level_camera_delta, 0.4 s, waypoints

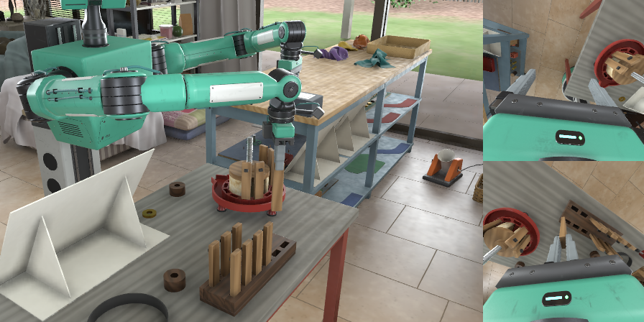R 105 513 1126, 0 100 0, 11 0 -99, 11. L 172 465 1615, 0 100 -1, -44 -1 -90, 110. Base. Camera 768, 1 41 91, 100 -2 0

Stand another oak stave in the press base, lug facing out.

R503478557500553500489 L500500500 B500500500
